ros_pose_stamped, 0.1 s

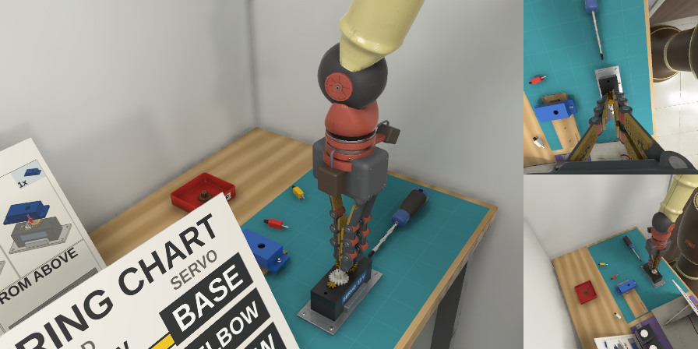R 487 20 83, -1 0 -100, -98 22 1, 9. Camera 238 565 613, 49 -68 -55, -83 -56 -5
pose: {position: {x: 0.4865, y: 0.0204, z: 0.0832}, orientation: {x: 0.626, y: -0.780, z: -0.003, w: 0.004}}
gripper: {position: 0.0088}

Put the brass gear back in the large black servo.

pose: {position: {x: 0.4864, y: 0.0203, z: 0.0808}, orientation: {x: 0.626, y: -0.780, z: -0.002, w: 0.004}}
gripper: {position: 0.0001}
